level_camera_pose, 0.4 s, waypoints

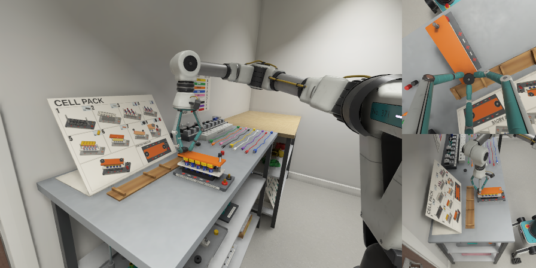R -51 230 623, 0 100 0, -100 0 -2, 28, tips 0 -21 199, 17 10 200, -18 10 199. Base. Camera 325, 1 27 96, 100 -5 0
R487557406500600500400500498028t500500500i500500500m500500500 B500500500

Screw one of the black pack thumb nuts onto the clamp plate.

R487557406499600500438500579009t500510497i485493495m513491495
